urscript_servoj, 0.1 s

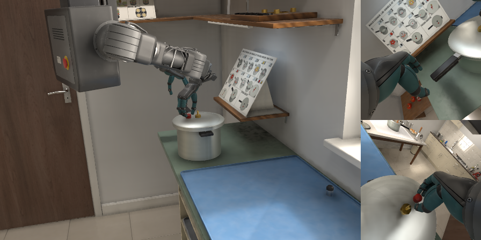R joints 69 -9 -87 42 99 -105 -133, 461 68 207, -1 1 -100, -99 -11 1, 31, tips 14 24 125, 24 70 126, 6 70 125, -10 40 66. L joints 46 66 -59 99 72 -46 0, 565 325 245, 1 0 -100, -87 49 -1, 60, tips 15 -9 124, 21 -84 125, 4 -84 125, -12 -85 122. Torso joints 565. Base. Camera -391 -1279 687, 49 82 -31, 85 -53 -6
servoj([1.2061, -0.1652, -1.5178, 0.7377, 1.7220, -1.8276, -2.3139]) # right
rq_move(173) # right
set_thumb([0.014, 0.024, 0.125]) # right
set_index([0.024, 0.070, 0.126]) # right
set_middle([0.006, 0.070, 0.125]) # right
set_ring([-0.010, 0.040, 0.066]) # right
servoj([0.8031, 1.1530, -1.0250, 1.7330, 1.2520, -0.7970, -0.0004]) # left
rq_move(95) # left
set_thumb([0.015, -0.009, 0.124]) # left
set_index([0.021, -0.084, 0.125]) # left
set_middle([0.004, -0.084, 0.125]) # left
set_ring([-0.012, -0.085, 0.122]) # left
set_torso([0.565])
set_base([0.000, 0.000, 0.0000])

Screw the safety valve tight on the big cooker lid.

servoj([1.2093, -0.1749, -1.5270, 0.7328, 1.7115, -1.8348, -2.3220]) # right
set_thumb([0.014, 0.024, 0.124]) # right
set_middle([0.006, 0.069, 0.125]) # right
servoj([0.8029, 1.1542, -1.0246, 1.7330, 1.2535, -0.7964, -0.0020]) # left
rq_move(96) # left
set_index([0.021, -0.085, 0.125]) # left
set_ring([-0.012, -0.085, 0.121]) # left
